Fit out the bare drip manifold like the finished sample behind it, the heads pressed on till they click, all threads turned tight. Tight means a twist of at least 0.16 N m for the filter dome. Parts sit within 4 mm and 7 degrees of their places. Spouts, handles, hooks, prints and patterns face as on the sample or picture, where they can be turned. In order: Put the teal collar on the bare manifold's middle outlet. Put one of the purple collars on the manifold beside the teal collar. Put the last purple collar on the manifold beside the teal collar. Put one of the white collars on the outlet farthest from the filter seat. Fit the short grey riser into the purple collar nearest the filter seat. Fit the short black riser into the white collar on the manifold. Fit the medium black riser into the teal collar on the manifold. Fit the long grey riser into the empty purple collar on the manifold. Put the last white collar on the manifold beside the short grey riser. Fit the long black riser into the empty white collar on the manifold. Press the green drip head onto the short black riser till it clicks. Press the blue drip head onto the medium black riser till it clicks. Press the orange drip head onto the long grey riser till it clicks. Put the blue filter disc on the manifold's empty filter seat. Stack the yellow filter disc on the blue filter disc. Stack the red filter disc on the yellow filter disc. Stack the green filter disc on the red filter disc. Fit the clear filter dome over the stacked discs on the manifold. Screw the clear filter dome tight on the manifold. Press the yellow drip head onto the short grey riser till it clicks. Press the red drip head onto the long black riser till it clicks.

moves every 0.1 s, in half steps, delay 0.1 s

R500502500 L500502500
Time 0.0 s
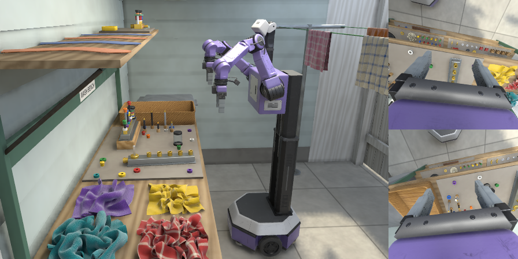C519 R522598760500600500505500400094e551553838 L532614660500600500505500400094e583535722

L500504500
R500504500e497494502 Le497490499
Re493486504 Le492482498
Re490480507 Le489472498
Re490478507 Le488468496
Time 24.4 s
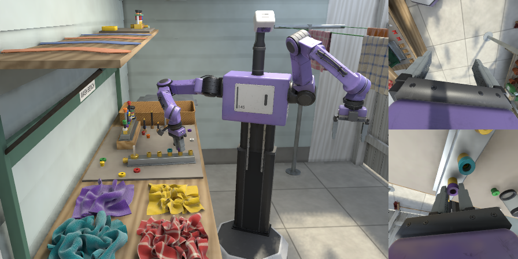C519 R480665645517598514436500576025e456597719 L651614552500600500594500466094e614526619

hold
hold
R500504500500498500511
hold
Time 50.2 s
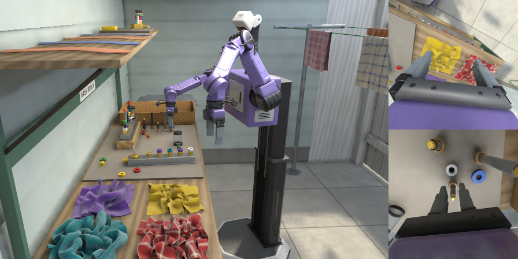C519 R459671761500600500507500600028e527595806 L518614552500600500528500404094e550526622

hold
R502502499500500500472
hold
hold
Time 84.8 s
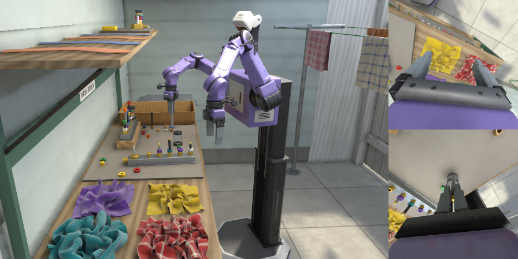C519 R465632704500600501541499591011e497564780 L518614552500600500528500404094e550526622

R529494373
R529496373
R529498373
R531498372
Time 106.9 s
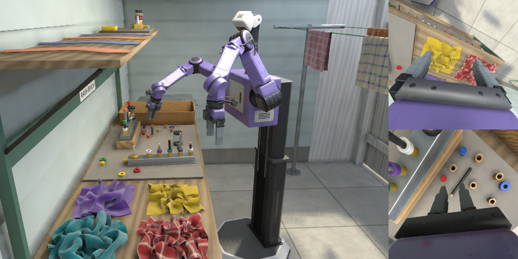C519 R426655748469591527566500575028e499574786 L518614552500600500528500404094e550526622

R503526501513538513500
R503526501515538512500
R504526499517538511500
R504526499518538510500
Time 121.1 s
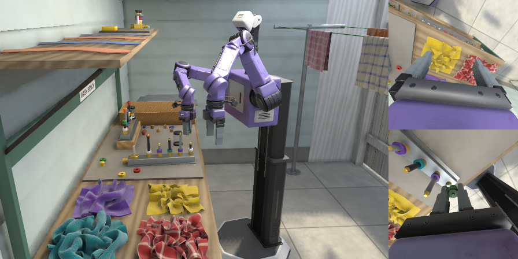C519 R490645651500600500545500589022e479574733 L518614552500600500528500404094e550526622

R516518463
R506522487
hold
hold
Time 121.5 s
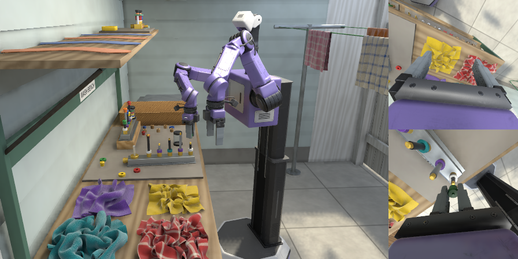C519 R493647646500600500542500591022e480575727 L518614552500600500528500404094e550526622

hold
R500502500500498500500
hold
R500502500
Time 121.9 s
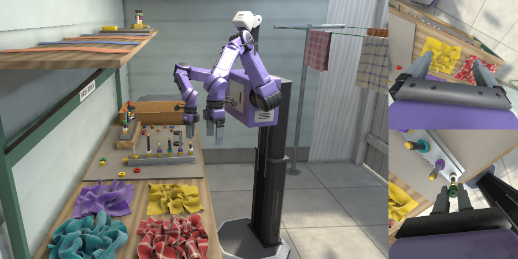C519 R493647646500600500542500591022e480575728 L518614552500600500528500404094e550526622

R500504500
R502516499
R502530499
R502536499
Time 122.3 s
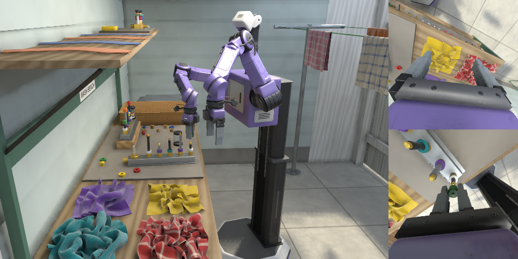C519 R493649646500600500541500591022e479576727 L518614552500600500528500404094e550526622

R500532500
R500528500
R501528502498500501500
R501530502
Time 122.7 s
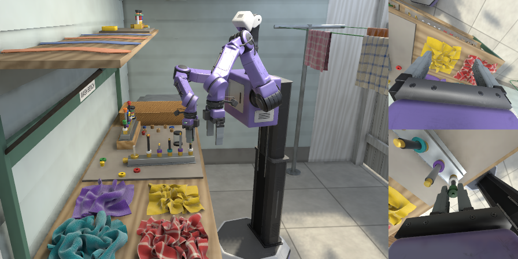C519 R493654646500600500542500591022e479579726 L518614552500600500528500404094e550526622

R499530503
R498526501
hold
hold
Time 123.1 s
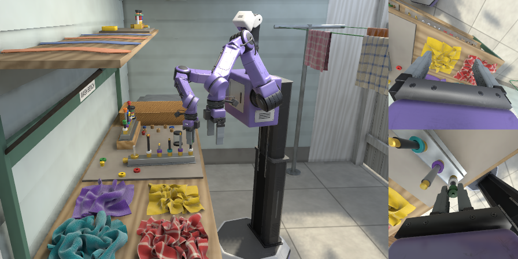C519 R493655646499600499542501591022e479580726 L519614552500600500528500404094e550526622

hold
R498512501
R498504501
R498502501
R498502501502500499511
hold
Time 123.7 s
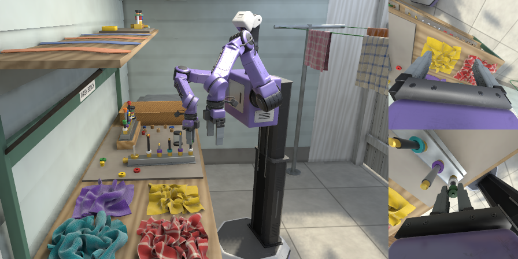C519 R493655646500600499542500591025e479580727 L518614552500600500528500404094e550526622

R500502500
hold
R500498500
R500484500
R500462500
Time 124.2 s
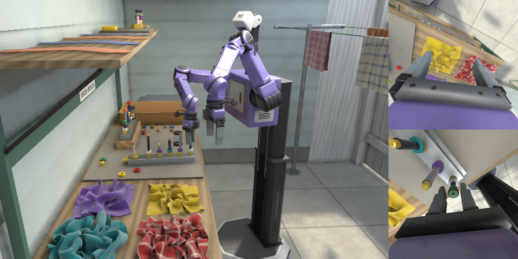C519 R493655646500600500542500591033e479579727 L518614552500600500528500404094e550526622

R498432504498502501500
R493412514500506500500
R476416540500520500500
R459436565500534500500
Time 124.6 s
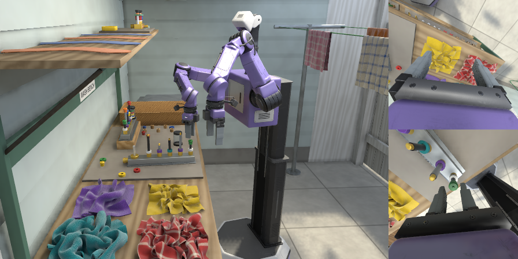C519 R492642648500600500544501590033e480572731 L518614552500600500528500404094e550526622

R448460582500542500500
R446476588500544500500
R446486588502544499500
R447492587502544499500
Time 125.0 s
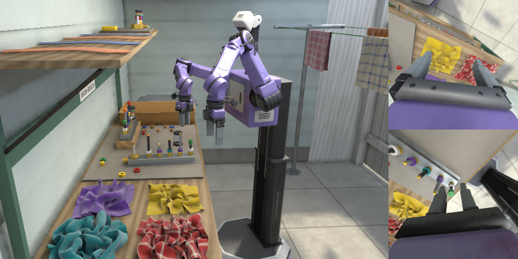C519 R482634663500600499566501575033e481569748 L518614552500600500528500404094e550526622

R446496586502546499500
R446500588503546501500
R446502588503544501500
R446502588500544500500
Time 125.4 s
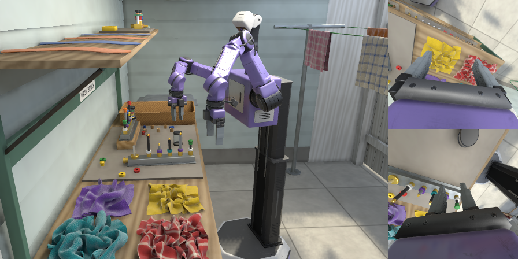C519 R472633679500600500585500553033e485570763 L518614552500600500528500404094e550526622

R446504586500544500500
R446506586500544500500
R446508586503544501500
R446508586503544501500
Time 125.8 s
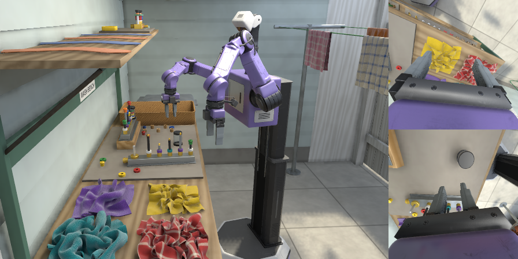C519 R462633695500600499596500527033e491573775 L518614552500600500528500404094e550526622

R446510586503546501500
R447512587500546500500
R447516587500544500500
R447516587500544500500
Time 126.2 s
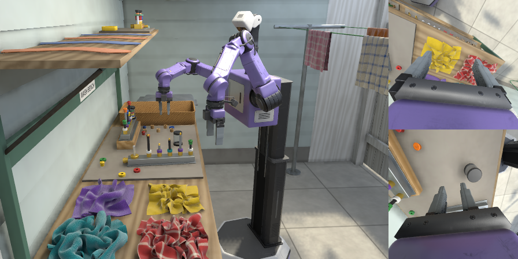C519 R452635711500600500600500498033e496576784 L518614552500600500528500404094e550526622

R446518586501544502500
R446518586501544502500
R446520586501544502500
R446522586502544499500
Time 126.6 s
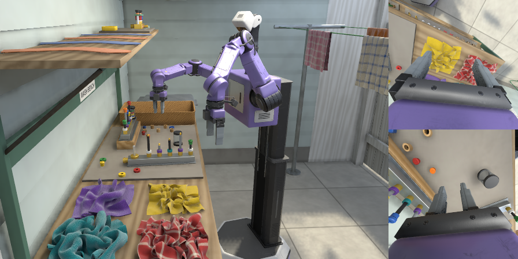C519 R442637727500600500595500470033e500578788 L518614552500600500528500404094e550526622

R446526586502544499500
R446528586500544500500
R446530586501544502500
R447534587501544502500
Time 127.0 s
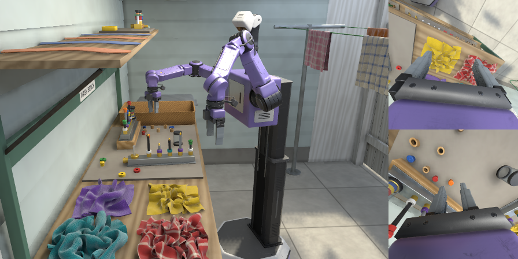C519 R431642743500600500583500444033e501581790 L518614552500600500528500404094e550526622

R447538587501544502500
R447544587500544500500
R446554586501544502500
R448564582501544502500
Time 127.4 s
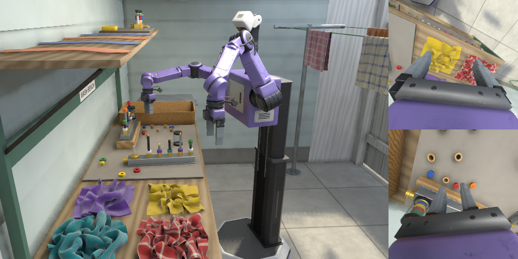C519 R421649759500600500563500423033e498583788 L518614552500600500528500404094e550526622

R455580570501538502500
R464588555501528502500
R479580530501516502500
R490562511
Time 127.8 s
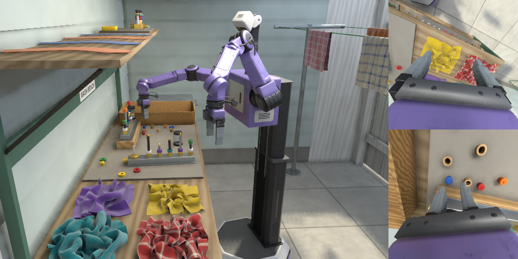C519 R413663772500600500544500410033e493589782 L518614552500600500528500404094e550526622

R497536499
hold
hold
hold
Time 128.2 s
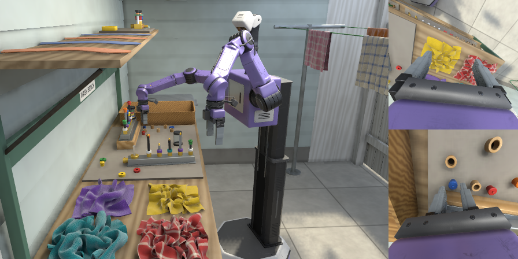C519 R413670772500600500543501410033e493591782 L518614552500600500528500404094e550526622

hold
R498512501
R498524501499500498500
R498536501
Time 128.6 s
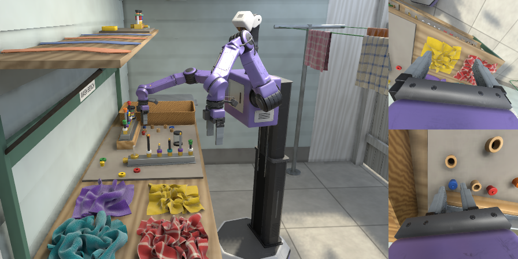C519 R412671773500600500543500410033e492592781 L518614552500600500528500404094e550526622

R497542499
R498540501
R499532498
R502520499
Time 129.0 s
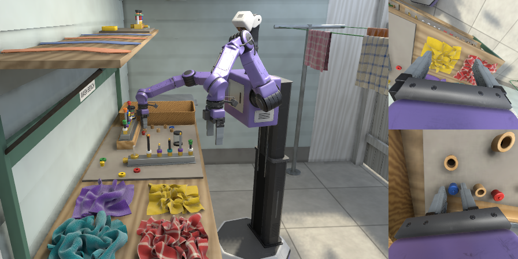C519 R412678773501600500543500410033e491595778 L518614552500600500528500404094e550526622

hold
hold
hold
R500502500500500500467
hold
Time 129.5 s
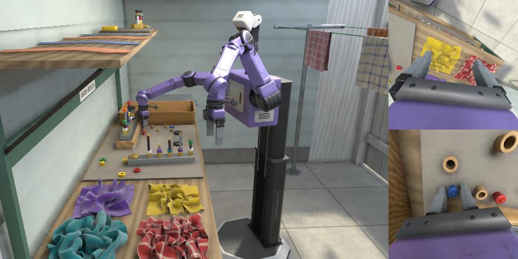C519 R412679772500600500543500410033e491595778 L518614552500600500528500404094e550526622

hold
hold
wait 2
R500484500
R500462500
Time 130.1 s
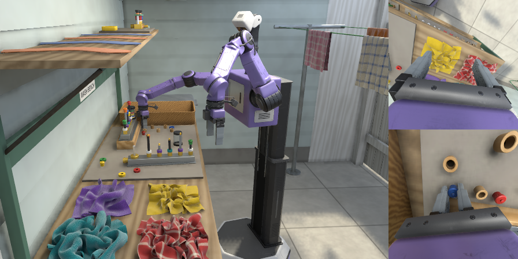C519 R412678772500600500543500410022e491595778 L518614552500600500528500404094e550526622

R500428500
R502406496
R509398477500492500500e519462526
R520406451500484500500
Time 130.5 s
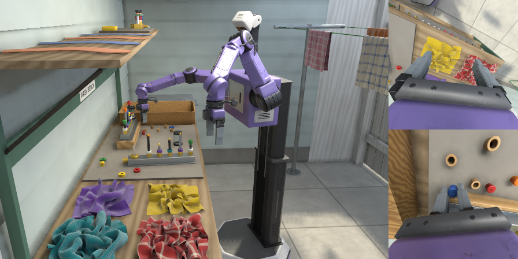C519 R413663771500600500544500410022e494588783 L518614552500600500528500404094e550526622

R532428421500476500500
R541450399499470498500
R545468387501466497500
R546474381501464497500
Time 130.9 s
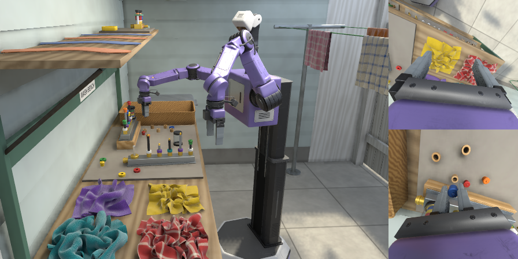C519 R419651755500600500559500420022e497584786 L518614552500600500528500404094e550526622

R548478380500464500500
R548478380499464498500
R549480382499462498500
R548482380499462498500
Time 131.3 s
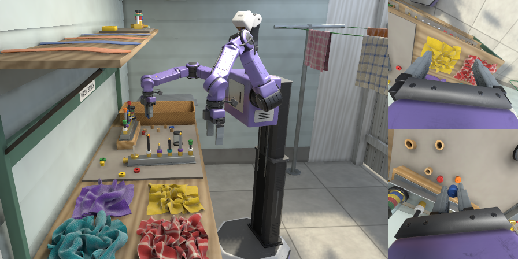C519 R428647733500600501577500436022e494581783 L518614552500600500528500404094e550526622

R548484380498462501500
R548484380498464501500
R549486382499464498500
R549486382499464498500
